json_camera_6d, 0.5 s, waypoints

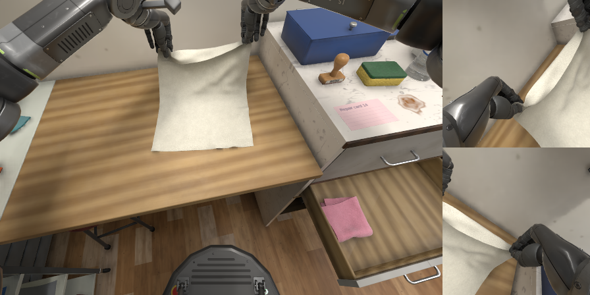R 74 -309 545, -2 46 89, -18 -87 45, 0, tips 16 46 123, 22 51 126, 2 50 126, -12 47 121, -28 49 109. L -159 -283 562, 2 47 88, -17 87 -46, 0, tips 13 -40 125, 22 -52 126, 2 -50 126, -13 -47 122, -28 -49 109. Base. Head 0 48. Camera 1260, 0 -55 -84
{"right": {"position": [0.074, -0.309, 0.545], "rotation": [-0.983, 0.153, -0.098, -0.181, -0.874, 0.451], "gripper": 0.000, "thumb": [0.016, 0.046, 0.123], "index": [0.022, 0.051, 0.126], "middle": [0.002, 0.050, 0.126], "ring": [-0.012, 0.047, 0.121], "little": [-0.028, 0.049, 0.109]}, "left": {"position": [-0.159, -0.283, 0.562], "rotation": [0.986, 0.140, -0.094, -0.168, 0.872, -0.460], "gripper": 0.000, "thumb": [0.013, -0.040, 0.125], "index": [0.022, -0.052, 0.126], "middle": [0.002, -0.050, 0.126], "ring": [-0.013, -0.047, 0.122], "little": [-0.028, -0.049, 0.109]}, "base": [0.000, 0.000, 0.000], "head": [0.000, 0.838]}

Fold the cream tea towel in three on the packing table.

{"right": {"position": [0.073, -0.320, 0.603], "rotation": [-0.983, 0.150, -0.104, -0.182, -0.863, 0.471], "gripper": 0.000, "thumb": [0.021, 0.084, 0.097], "index": [0.018, 0.024, 0.112], "middle": [0.006, 0.035, 0.118], "ring": [-0.012, 0.047, 0.121], "little": [-0.028, 0.049, 0.109]}, "left": {"position": [-0.160, -0.292, 0.617], "rotation": [0.985, 0.142, -0.094, -0.170, 0.863, -0.475], "gripper": 0.000, "thumb": [0.022, -0.087, 0.095], "index": [0.018, -0.024, 0.111], "middle": [0.006, -0.036, 0.117], "ring": [-0.013, -0.047, 0.122], "little": [-0.028, -0.049, 0.109]}, "base": [0.000, 0.000, 0.000], "head": [-0.001, 0.838]}
